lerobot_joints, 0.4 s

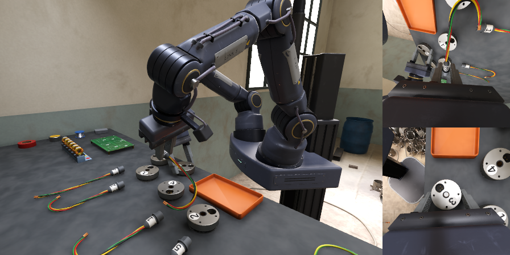R joints -24 68 24 69 -15 62 -87, 421 189 20, -30 30 -91, 70 71 0, 71. L joints 1 30 -41 79 32 82 -96, 480 357 139, 10 -54 -84, 79 56 -27, 19. Torso joints 453. Camera 468 832 321, -11 -96 -25, -99 11 2
{"right_j1.pos": -24.0, "right_j2.pos": 67.5, "right_j3.pos": 23.8, "right_j4.pos": 68.8, "right_j5.pos": -14.8, "right_j6.pos": 62.2, "right_j7.pos": -86.9, "right_grip.pos": 65, "left_j1.pos": 1.2, "left_j2.pos": 30.0, "left_j3.pos": -40.6, "left_j4.pos": 78.9, "left_j5.pos": 32.5, "left_j6.pos": 82.5, "left_j7.pos": -95.8, "left_grip.pos": 17, "t1.pos": 453.2}

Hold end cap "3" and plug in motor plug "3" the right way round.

{"right_j1.pos": -25.8, "right_j2.pos": 71.6, "right_j3.pos": 25.4, "right_j4.pos": 61.8, "right_j5.pos": -16.6, "right_j6.pos": 69.6, "right_j7.pos": -94.6, "right_grip.pos": 56, "left_j1.pos": -4.5, "left_j2.pos": 26.3, "left_j3.pos": -48.5, "left_j4.pos": 87.3, "left_j5.pos": 36.5, "left_j6.pos": 80.7, "left_j7.pos": -58.3, "left_grip.pos": 0, "t1.pos": 453.3}
